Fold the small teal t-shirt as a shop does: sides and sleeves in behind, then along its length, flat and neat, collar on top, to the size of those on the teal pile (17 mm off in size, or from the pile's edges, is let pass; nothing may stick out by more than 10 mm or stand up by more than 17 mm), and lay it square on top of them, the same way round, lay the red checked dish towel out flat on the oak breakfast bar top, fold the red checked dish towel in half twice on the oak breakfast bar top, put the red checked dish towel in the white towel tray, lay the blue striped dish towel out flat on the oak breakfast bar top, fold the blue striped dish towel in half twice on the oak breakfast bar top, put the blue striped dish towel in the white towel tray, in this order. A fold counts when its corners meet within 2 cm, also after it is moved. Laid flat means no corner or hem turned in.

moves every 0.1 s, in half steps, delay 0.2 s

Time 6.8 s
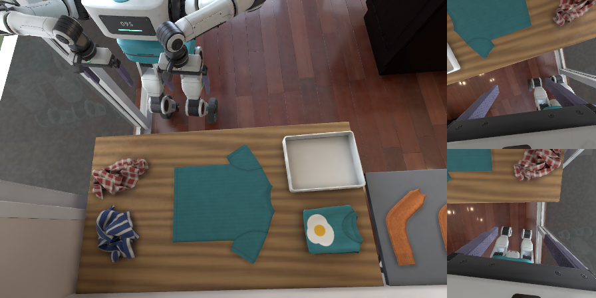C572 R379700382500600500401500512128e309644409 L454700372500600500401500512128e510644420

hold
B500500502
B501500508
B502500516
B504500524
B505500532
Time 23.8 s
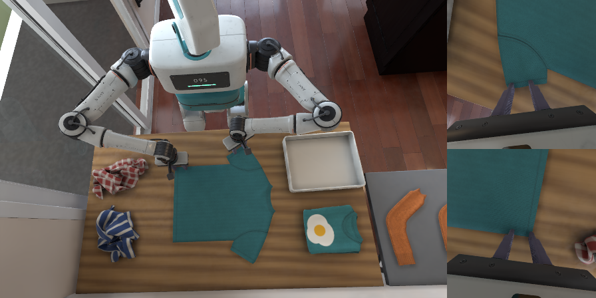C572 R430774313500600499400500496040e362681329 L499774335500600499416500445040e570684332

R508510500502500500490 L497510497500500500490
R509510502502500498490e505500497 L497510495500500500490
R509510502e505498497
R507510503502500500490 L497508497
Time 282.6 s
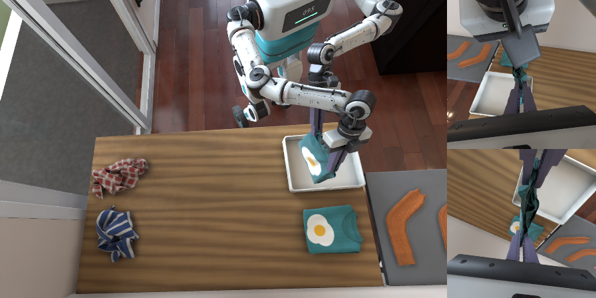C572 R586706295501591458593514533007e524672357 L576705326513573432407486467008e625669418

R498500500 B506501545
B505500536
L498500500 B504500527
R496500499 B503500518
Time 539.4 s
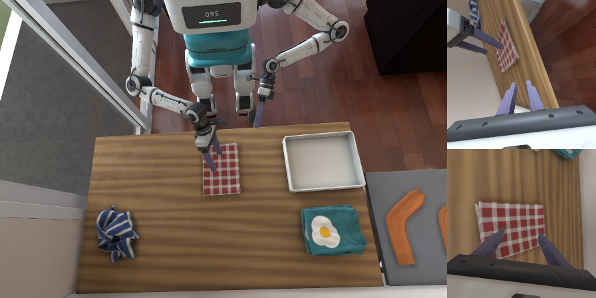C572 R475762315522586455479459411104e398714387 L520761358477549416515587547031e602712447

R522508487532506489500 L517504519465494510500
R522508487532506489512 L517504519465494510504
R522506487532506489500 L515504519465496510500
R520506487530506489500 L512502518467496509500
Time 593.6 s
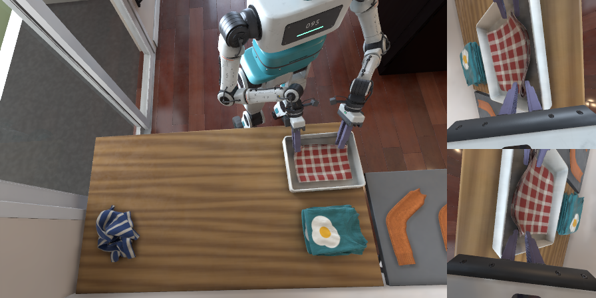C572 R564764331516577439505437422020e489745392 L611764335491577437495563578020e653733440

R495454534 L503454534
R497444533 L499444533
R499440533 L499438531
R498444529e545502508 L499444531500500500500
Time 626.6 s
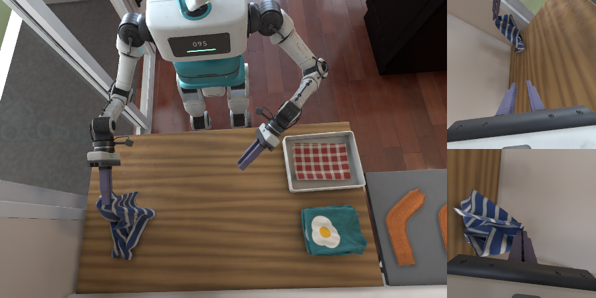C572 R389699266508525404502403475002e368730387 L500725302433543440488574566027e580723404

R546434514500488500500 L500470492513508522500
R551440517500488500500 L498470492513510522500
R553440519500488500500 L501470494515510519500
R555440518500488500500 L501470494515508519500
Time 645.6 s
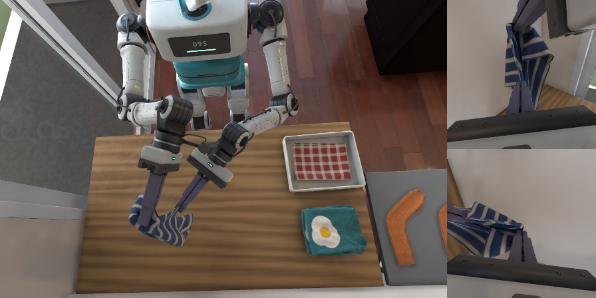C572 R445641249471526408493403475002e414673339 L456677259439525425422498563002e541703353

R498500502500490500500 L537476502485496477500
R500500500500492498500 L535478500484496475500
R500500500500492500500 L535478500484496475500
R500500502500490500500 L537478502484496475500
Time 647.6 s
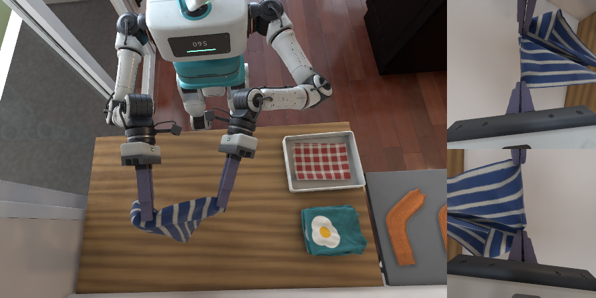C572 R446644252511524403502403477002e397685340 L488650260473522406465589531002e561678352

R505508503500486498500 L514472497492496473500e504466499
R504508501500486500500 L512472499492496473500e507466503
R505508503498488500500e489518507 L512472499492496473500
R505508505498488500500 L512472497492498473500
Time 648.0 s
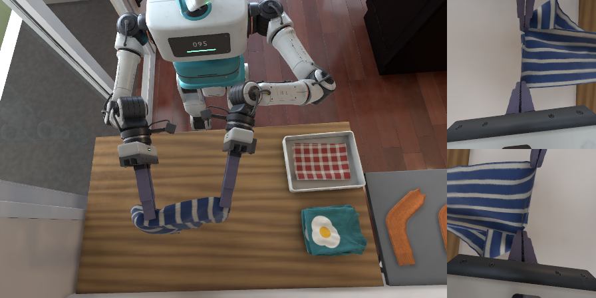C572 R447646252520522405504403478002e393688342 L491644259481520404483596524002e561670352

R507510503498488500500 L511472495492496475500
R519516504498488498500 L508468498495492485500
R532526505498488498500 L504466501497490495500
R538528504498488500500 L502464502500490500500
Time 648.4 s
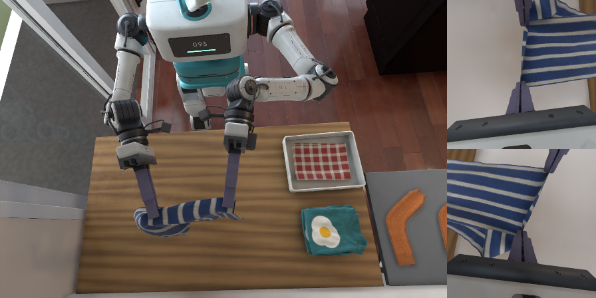C572 R449648253529521407506402480002e391692343 L493637258487518402502598518002e561664352

R540528505498488500500 L500466500500488502500
R540528505498490498500 L498466500500488500500
R538528506498490498500 L500466500498488498500
R538528504498488498500 L502466500498488500500
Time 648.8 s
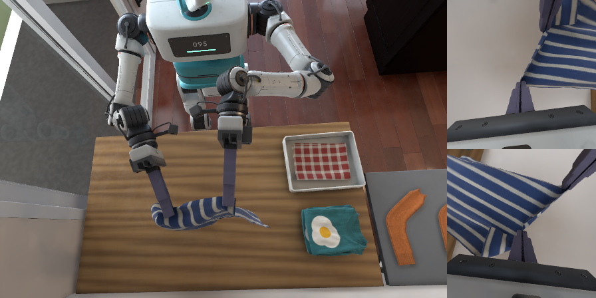C572 R459655254538519410507402483002e392698345 L493629259497518402501598518002e554657350

R535528502498488500500 L500466502500490500500
R519522502 L502476502498494500500
R502516500502500502505 L504486501496496501500
hold
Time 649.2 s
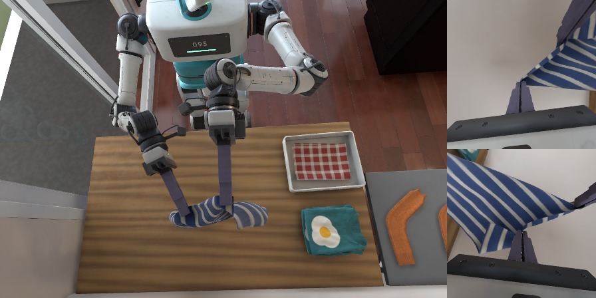C572 R466658255546516412507401486003e393701346 L493624259503519402500598519002e549653349

hold
hold
R495512497
hold
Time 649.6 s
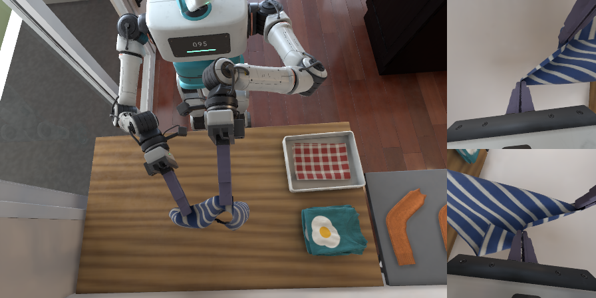C572 R466658255546515413506401486003e393701346 L493624259504518402500598518002e548652349

hold
hold
hold
hold
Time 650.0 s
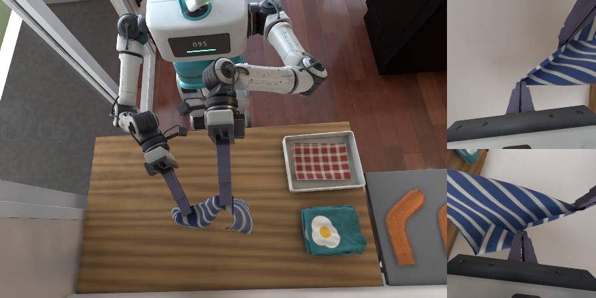C572 R467659255546515413506401486003e393701346 L493624259504518402500598518002e548652349

hold
hold
R493512497503502503527
hold
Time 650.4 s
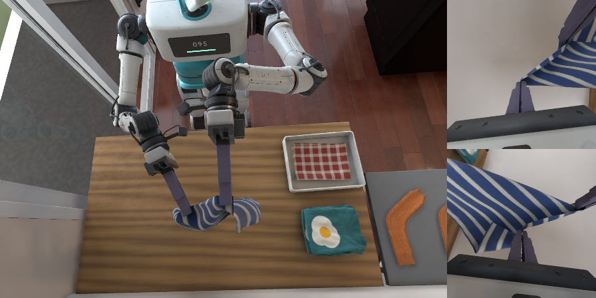C572 R467659255546515413506401486003e393701346 L493624259504518402500598518002e548652349

hold
hold
hold
R500498500500500502497
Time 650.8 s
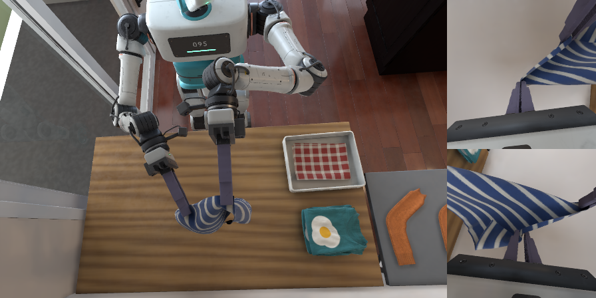C572 R466660255545517412507401485025e393702346 L494622259504517402499599517002e549652349

R500498500500500502490
R500498500500500500490
R500498500500500500490
R500500500500500500510
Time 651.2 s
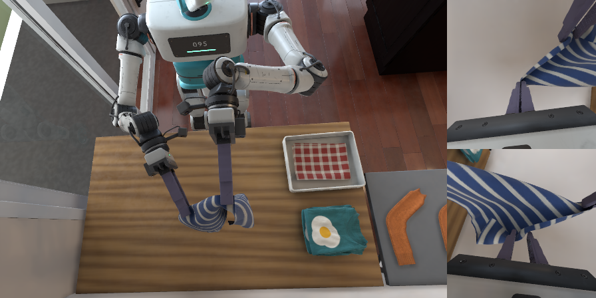C572 R466660255545518412508402484020e393701346 L493622259504517402499599517002e549652349

R500500500
hold
hold
hold
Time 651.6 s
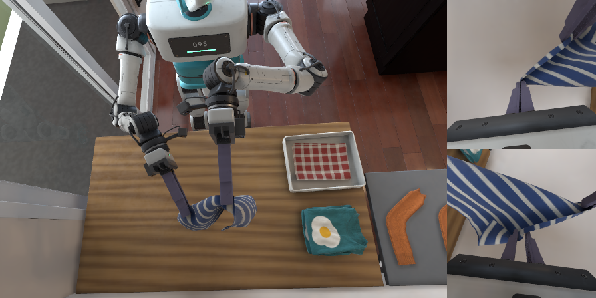C572 R466660255545518412508402484020e393701346 L493622259504517402499599517002e549652349

hold
hold
hold
hold
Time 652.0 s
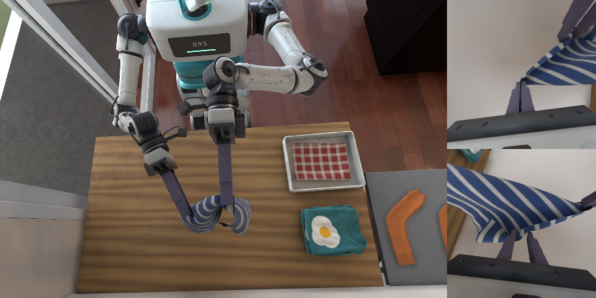C572 R466660255545518412508402484030e393701346 L493622259504517402499599517002e549652349

R494502510
R475504536
R458508559
R454510568
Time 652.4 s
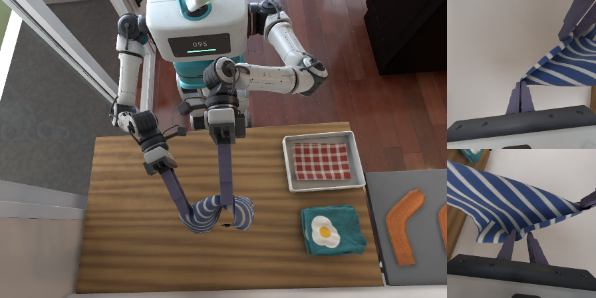C572 R463660259545517412508402485030e390703348 L494623259504517402499599517002e549652349

R460512560503500497500e463526527
R478522538509498486500e483530524
R494530518515498476500e498532521
R500532510519498473500e506530519
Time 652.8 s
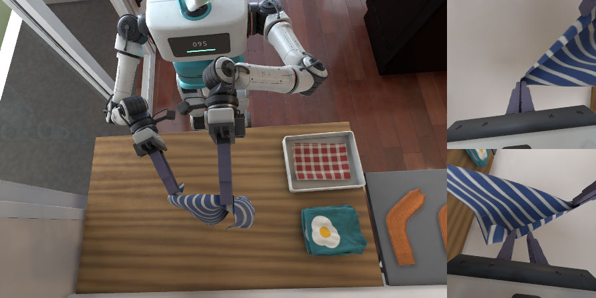C572 R456663271546518413503402482030e382709354 L493622259504517402499599517002e549652349

R501532512521496473500e506530519
R501532512519496473500
R501530512519498473500
R501530512519498473500
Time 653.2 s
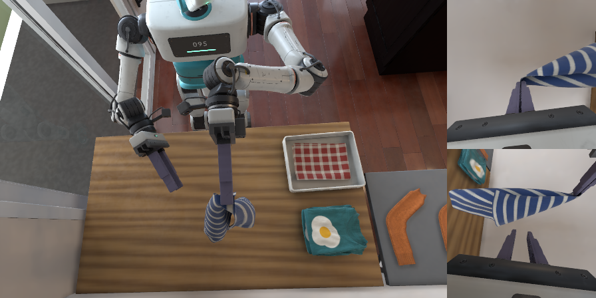C572 R455671274552520417484407468030e383716358 L493622259504517402499599517002e549652349

R501530512519498475500
R500530510519498475500
R500532510519498473503
R501532512519496473500
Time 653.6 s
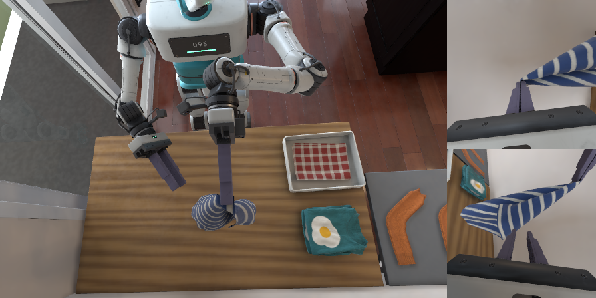C572 R455677276557520421466418455030e385723363 L493622259504517402499599517002e549652349

R501530512517496474500
R501530512517498474500
R501532512519498473500e516528533
R500530510519498473500e518528533
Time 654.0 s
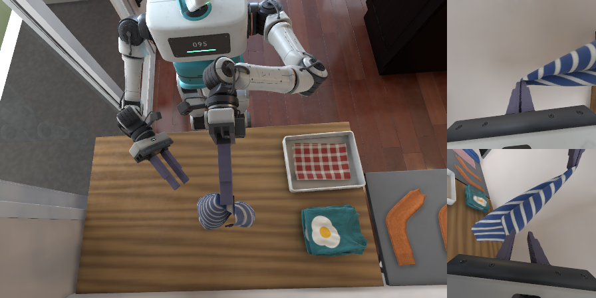C572 R456684279563518425452433443033e386729370 L493622259504517402499599517002e549652349

R500532510519498475500
R501532512519498475500
R501530512519498473500
R501530512519496473500
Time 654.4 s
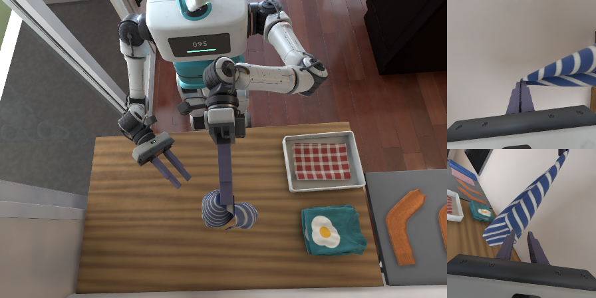C572 R456690281567516428442451435033e389734376 L493622259504517402499599517002e549652349

R500530510519496473500
R501532512519498473500
R500528510516498478500
R499516506508500488500
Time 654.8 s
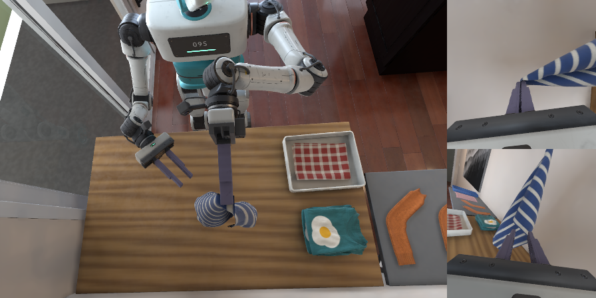C572 R456697284572511431436474428033e391738383 L493622259504517402499599517002e549652349

hold
R500500500500500500500
hold
hold
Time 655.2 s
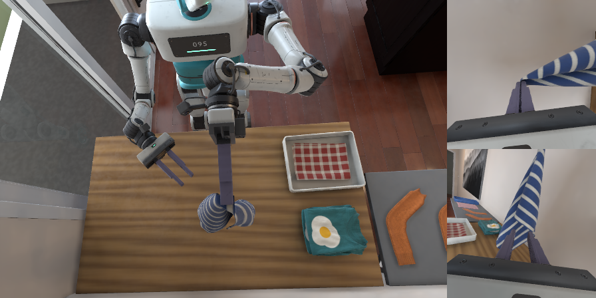C572 R456700285573509432434483427033e392741388 L493622259504517402499599517002e549652349

hold
hold
hold
hold
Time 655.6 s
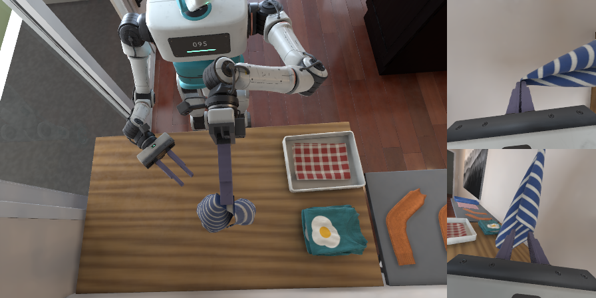C572 R456700285573509432434483427033e392741388 L493622259504517402499599517002e549652349

hold
hold
hold
hold
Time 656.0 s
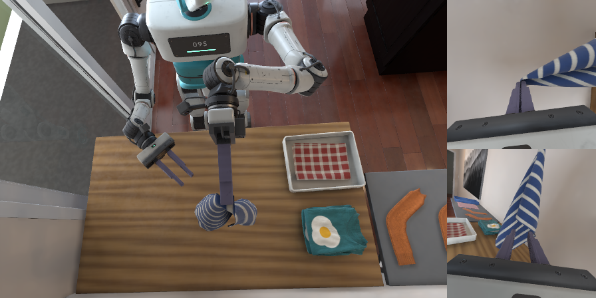C572 R456700285573509432434483427033e392741388 L493622259504517402499599517002e549652349

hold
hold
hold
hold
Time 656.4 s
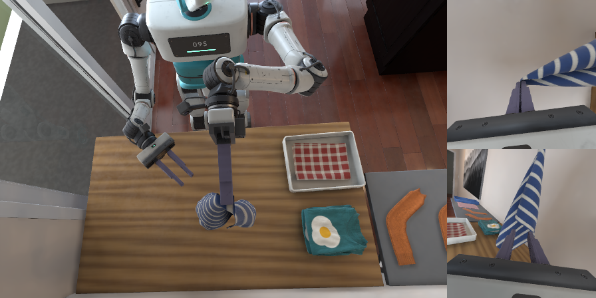C572 R456700285573509432434483427033e392741388 L493622259504517402499599517002e549652349

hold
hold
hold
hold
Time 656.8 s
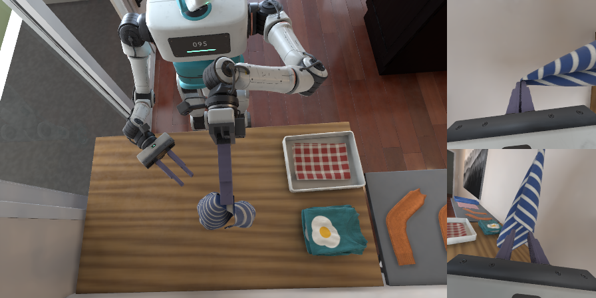C572 R456700285573509432434483427033e392741388 L493622259504517402499599517002e549652349

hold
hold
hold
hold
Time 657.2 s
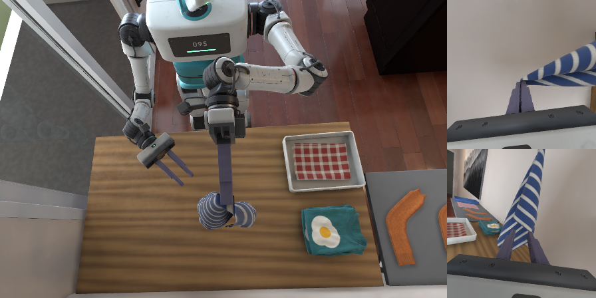C572 R456700285573509432434483427033e392741388 L493622259504517402499599517002e549652349

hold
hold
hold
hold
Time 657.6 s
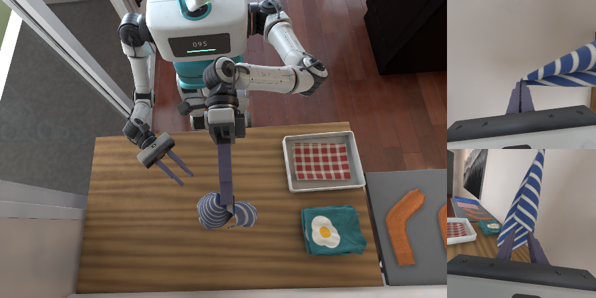C572 R456700285573509432434483427033e392741388 L493622259504517402499599517002e549652349

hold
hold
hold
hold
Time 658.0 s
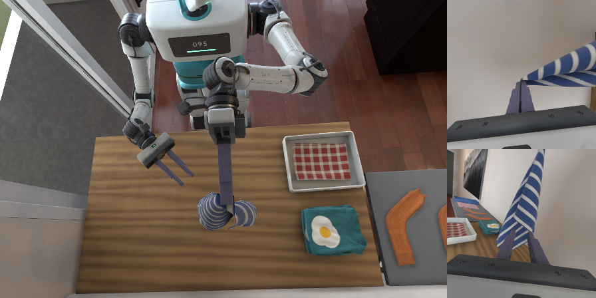C572 R456700285573509432434483427033e392741388 L493622259504517402499599517002e549652349

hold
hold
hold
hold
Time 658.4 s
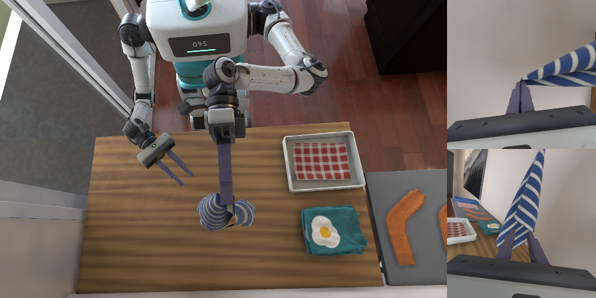C572 R456700285573509432434483427033e392741388 L493622259504517402499599517002e549652349

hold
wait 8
L500500500502502498500
L500500500503502495500
L502500500503502493500
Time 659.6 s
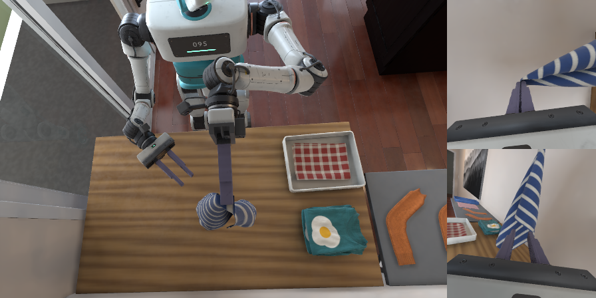C572 R456700285573509432434483427033e392741388 L493622259504517402500599517002e549652349

L500500500502504489500
L500502502501506487500
L500502502503506485500
L500502500505506485500
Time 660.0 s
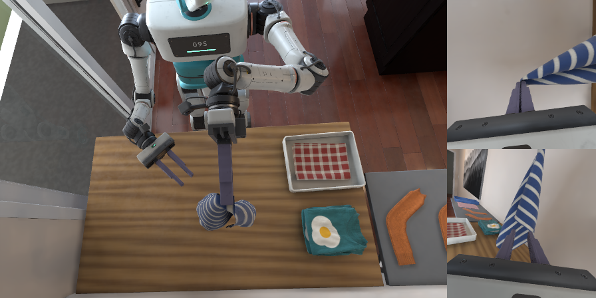C572 R456700285573509432434483427033e392741388 L493623259503519402506598519002e550651350

L498502500506508482500
L500502502506508480500
L500502502505508478500
L500502502507510476500
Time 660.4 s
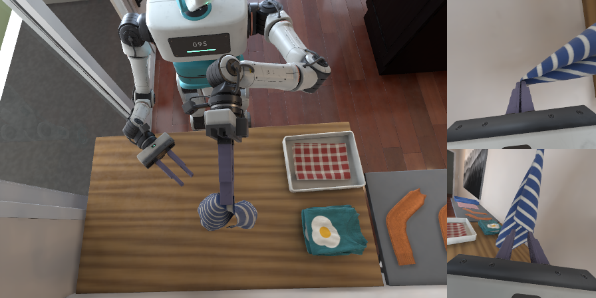C572 R456700285573509432434483427033e392741388 L493623259500522402518596521002e551650350

L500504500508510474500
L500504502508510472500e506480509
L498504502506512472500
L500504502508512472500
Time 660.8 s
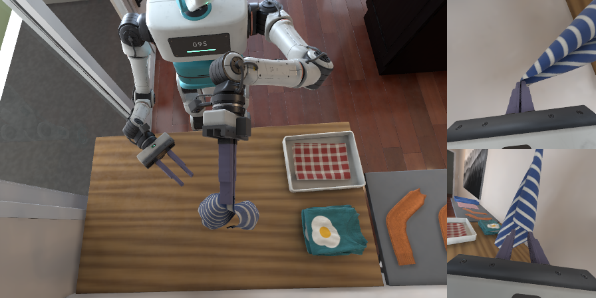C572 R456700285573509432434483427033e392741388 L494624259498527404537590524002e551647351

L500504502510512469500
L498504502510512469500
L498504502508512470500
L500504502508514470500
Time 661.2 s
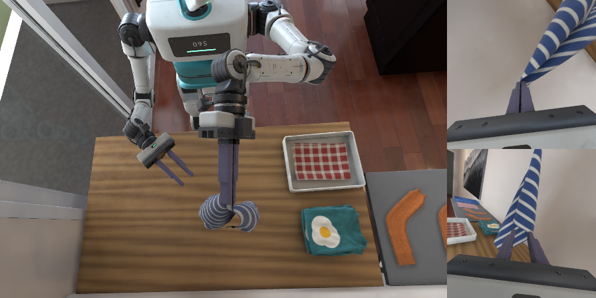C572 R456700285573509432434483427033e392741388 L493625260496533406559577525002e552643353

L500504502509514467500
L500504502509512467500
L498504502510512469500
L498504502508512470500
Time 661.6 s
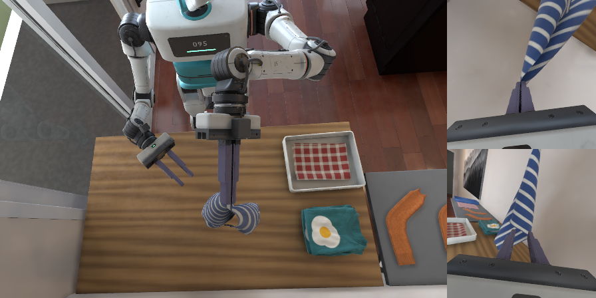C572 R456700285573509432434483427033e392741388 L494626260496541409580556522002e550639354

L500504502508512470500
L500504502508512470500
L498502502508512472500
L500504502508510472500
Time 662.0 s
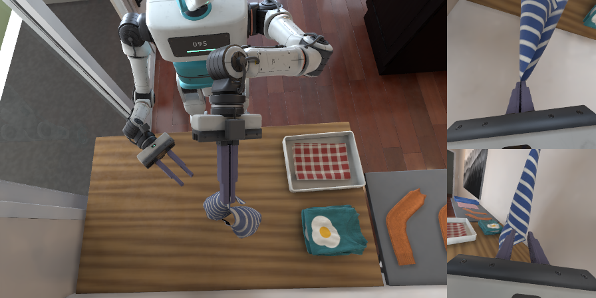C572 R456700285573509432434483427033e392741388 L493627260498547412591537518002e547636354

L500504500506510474500
L500502500505510476500
L500502502507510478500
L500504502505508478500
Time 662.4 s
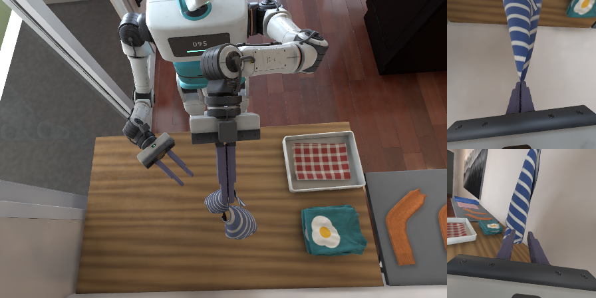C572 R456700285573509432434483427033e392741388 L493628261501552415598516511002e544633355

L500504502504506481500
L500502500504506483500
L500500500505506485500
L498500502503506487500
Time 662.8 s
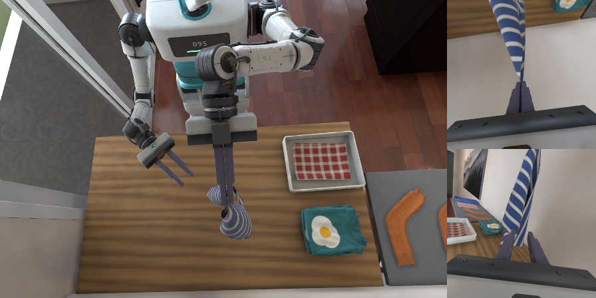C572 R456700285573509432434483427033e392741388 L493628261505555417600499505002e541632355

L500502502502504489500
L500502500502504491500
hold
L500500500502500498500
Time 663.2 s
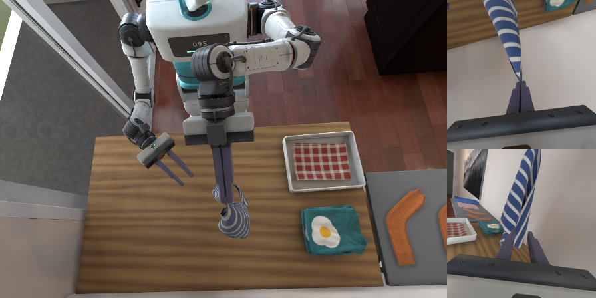C572 R456700285573509432434483427033e392741388 L493629261507557418599488500002e538630356

hold
hold
hold
hold
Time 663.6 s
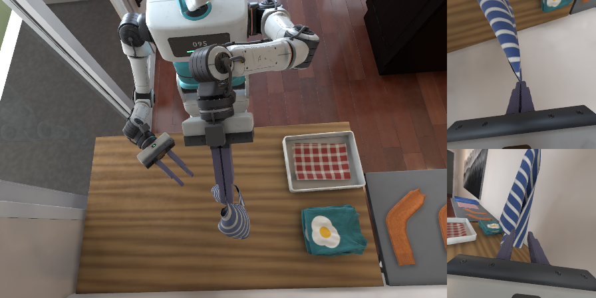C572 R456700285573509432434483427033e392741388 L493629261508558419599486500002e538630356

hold
hold
hold
hold
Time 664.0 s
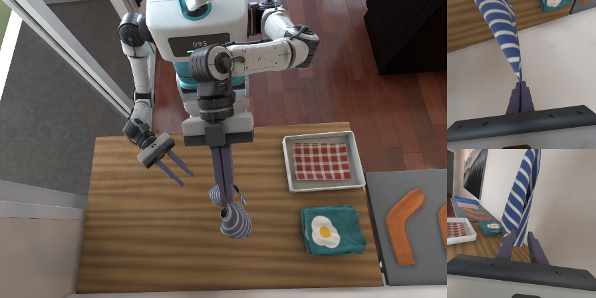C572 R456700285573509432434483427033e392741388 L493629261508557419599486500002e538630356

hold
hold
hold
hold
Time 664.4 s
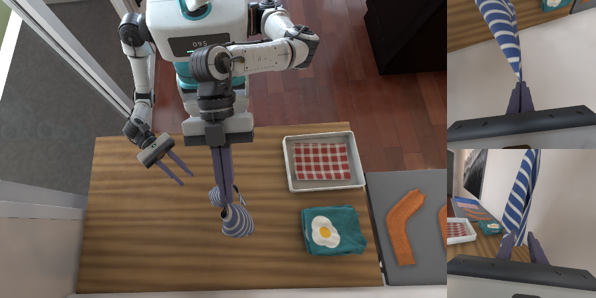C572 R456700285573509432434483427033e392741388 L493629261508557419599486500002e538630356

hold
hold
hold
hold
